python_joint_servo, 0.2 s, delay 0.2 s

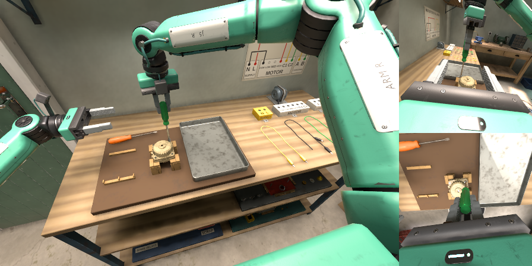R joints 121 14 -115 84 -59 79 54, 615 -23 266, 1 0 -100, 11 -99 0, 21. L joints 52 48 -47 92 148 -58 104, 618 152 258, 0 -100 2, -100 0 0, 75. Torso joints 586. Base. Camera 136 -20 582, 71 -19 -68, -26 -97 0
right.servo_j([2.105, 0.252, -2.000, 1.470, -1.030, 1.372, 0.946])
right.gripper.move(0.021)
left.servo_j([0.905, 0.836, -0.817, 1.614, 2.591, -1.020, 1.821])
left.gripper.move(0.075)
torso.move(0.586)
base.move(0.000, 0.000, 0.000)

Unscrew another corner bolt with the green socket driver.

right.servo_j([2.021, 0.282, -1.878, 1.469, -1.125, 1.448, 0.034])
right.gripper.move(0.000)
left.servo_j([0.908, 0.837, -0.817, 1.615, 2.591, -1.020, 1.823])
torso.move(0.584)
